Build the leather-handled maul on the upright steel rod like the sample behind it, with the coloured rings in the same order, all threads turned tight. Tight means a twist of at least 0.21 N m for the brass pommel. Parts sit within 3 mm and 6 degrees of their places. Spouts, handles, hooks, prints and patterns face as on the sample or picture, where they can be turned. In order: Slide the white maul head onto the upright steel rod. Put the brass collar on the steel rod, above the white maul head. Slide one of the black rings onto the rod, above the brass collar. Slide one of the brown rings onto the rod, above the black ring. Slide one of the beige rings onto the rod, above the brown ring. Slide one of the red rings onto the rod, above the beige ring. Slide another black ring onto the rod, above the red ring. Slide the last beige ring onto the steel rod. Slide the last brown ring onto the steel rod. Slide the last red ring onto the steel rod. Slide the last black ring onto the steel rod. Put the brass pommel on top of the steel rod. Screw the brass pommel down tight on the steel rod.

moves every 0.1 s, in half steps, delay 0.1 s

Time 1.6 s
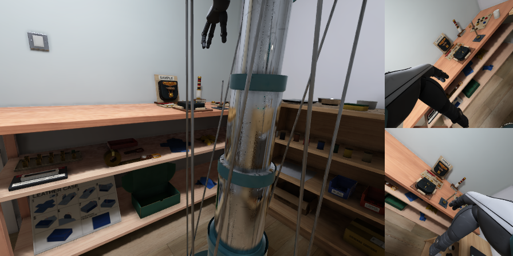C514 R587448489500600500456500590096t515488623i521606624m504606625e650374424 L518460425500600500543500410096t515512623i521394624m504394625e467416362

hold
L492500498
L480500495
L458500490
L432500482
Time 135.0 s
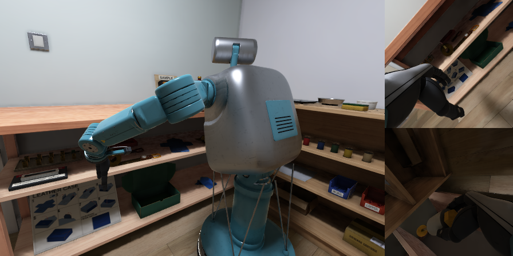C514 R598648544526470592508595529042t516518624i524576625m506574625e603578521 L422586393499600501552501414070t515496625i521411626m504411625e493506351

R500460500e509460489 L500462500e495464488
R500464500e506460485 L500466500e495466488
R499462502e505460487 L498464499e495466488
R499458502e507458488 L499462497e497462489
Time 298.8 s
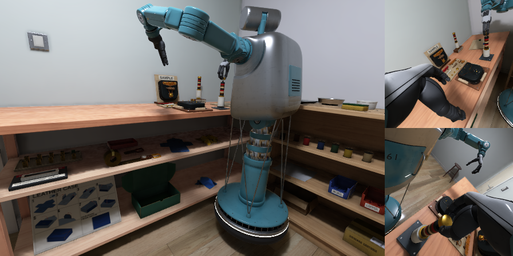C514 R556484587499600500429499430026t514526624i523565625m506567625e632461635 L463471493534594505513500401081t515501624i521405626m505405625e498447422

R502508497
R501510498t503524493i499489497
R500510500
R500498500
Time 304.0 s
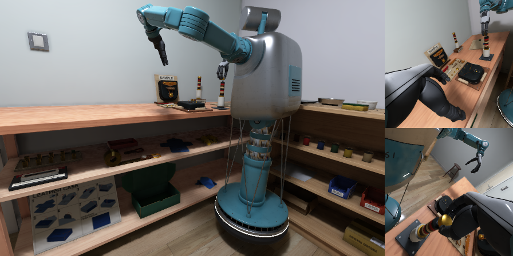C514 R555484589499600499429498430025t515526624i524565625m506567625e631462635 L463471494534594505513500401081t515501624i521405626m505405625e498447422

R508502491
R508504493
R505506496
R501508498
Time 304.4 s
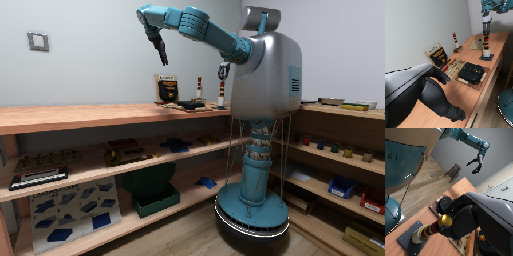C514 R556485587498600499429498430025t515526624i524565625m506567625e632463635 L463471494534594505513500401081t515501624i521405626m505405625e498447422

R500510500
R500500500
hold
hold
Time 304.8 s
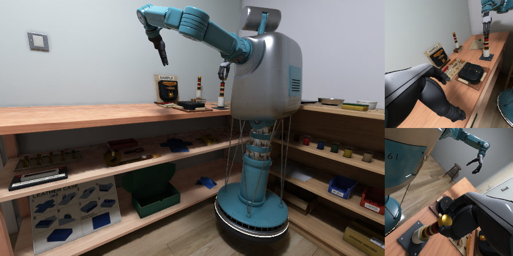C514 R556485587498600499429498430025t516526624i524565625m506566625e633463635 L463471493534594505513500401081t515501624i521405626m505405625e498447422

hold
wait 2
R494496506
R489492512
R485494514
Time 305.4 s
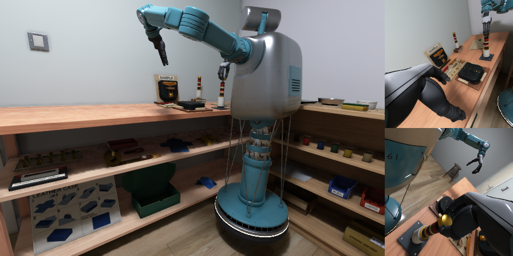C514 R556485587499600499429498430025t516526624i524565625m506566625e632463635 L463471493534594505513500401081t515501624i521405626m505405625e498447422

R485498514
R490498510
hold
hold
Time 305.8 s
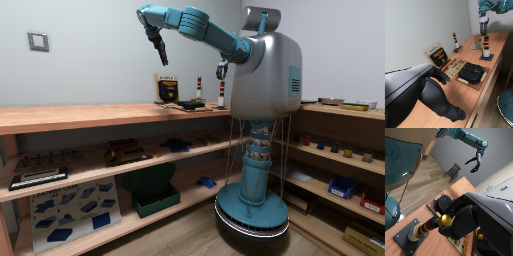C514 R553484590499600498429498430025t516526624i524565625m506566625e630463635 L463471494534594505513500401081t515501624i521405626m505405625e498447422

hold
R503500499
R506498494501500498500
R507498492
R508498491503500499500
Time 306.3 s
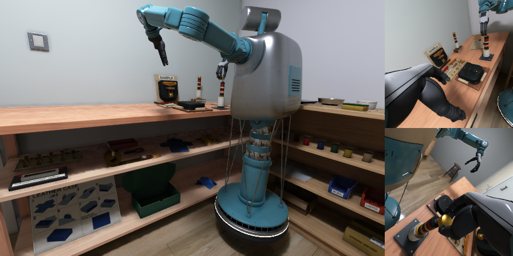C514 R554484590499600499429499430025t516526624i524565625m506566625e630462635 L463471494534594505513500401081t515501624i521405626m505405625e498447422

R509498492504500497500
R509500492
R507502492
R505506496t501524492i498488496
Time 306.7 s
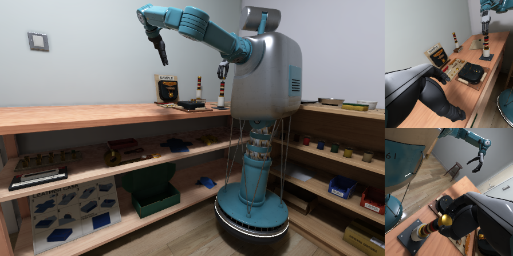C514 R556483588500600501429501430025t516526624i524565625m506566625e630462635 L463471493534594505513500401081t515501624i521405626m505405625e498447422

R503508499
R500510500
R498510499
R500510500
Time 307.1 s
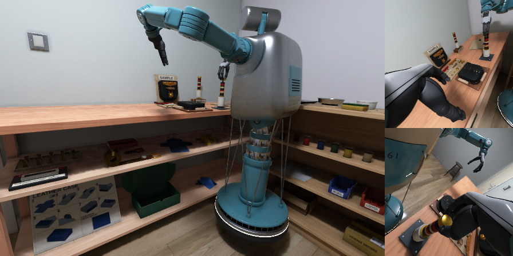C514 R556485588500600501429501430025t515526624i524565625m506566625e631462635 L463471494534594505513500401081t515501624i521405626m505405625e498447422

R500508500
R500500500
hold
R500500500
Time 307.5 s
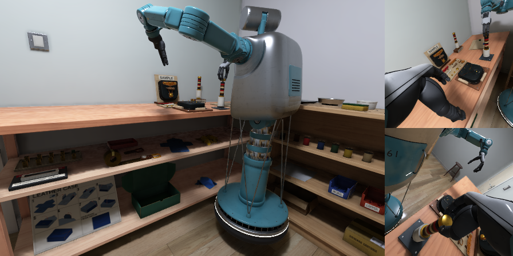C514 R556486587500600501429500430025t515525624i524565625m506566625e631463635 L463471493534594505513500401081t515501624i521405626m505405625e498447422

hold
hold
hold
R500500500500524500500
R500500500500552500500
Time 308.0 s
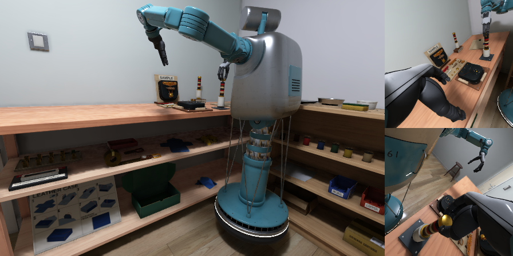C514 R556486588500600500427501431025t515525624i524565625m506566625e631463635 L463471494534594505513500401081t515501624i521405626m505405625e498447422

R500500500500576500500
R500500500500592500500
R500500500500598500500
R497500501500600500500
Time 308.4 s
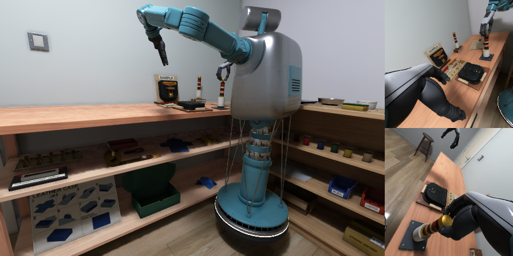C514 R556486588500600501401501483025t515526624i524565625m506566625e635459635 L463471493534594505513500401081t515501624i521405626m505405625e498447422

R497500501498602499500
R497500501498602499500e412458485
R498500499500600500500e410422472
R500500500500600500500e420390459
